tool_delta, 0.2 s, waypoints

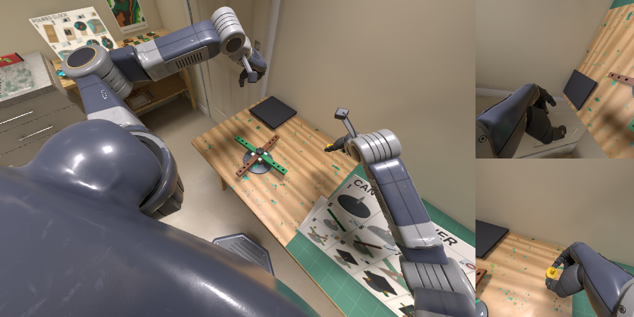R 342 466 346, -21 92 32, 84 0 54, 11, tips 16 29 124, 15 65 125, 7 45 63, -10 43 56, -22 42 51. L 44 346 562, -19 91 37, -88 1 -48, 30, tips 15 -16 124, 15 -77 125, 6 -44 74, -10 -40 66, -21 -39 60. Base. Head 34 57. Camera 676, 0 84 54, 100 0 0

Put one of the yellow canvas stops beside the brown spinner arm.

R547485516502500496489t501510498i501491497m500500501r500500500l500500500 L500500500t500500500i500500500m500500500r500500500l500500500 B500500500
